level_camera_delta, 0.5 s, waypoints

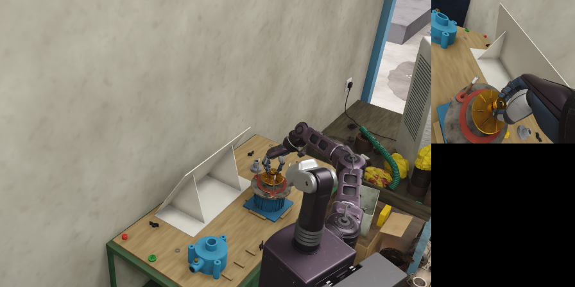R 268 1051 1449, 1 100 -1, -99 1 14, 22, tips 13 22 104, 18 57 105, 4 57 105, -11 55 102, -23 57 92. Base. Camera 1238, 2 54 84, 100 -5 0

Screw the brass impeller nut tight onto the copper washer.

R500500499501598500483t501514496i500493499m500498499r500498500l500499500 B500500500
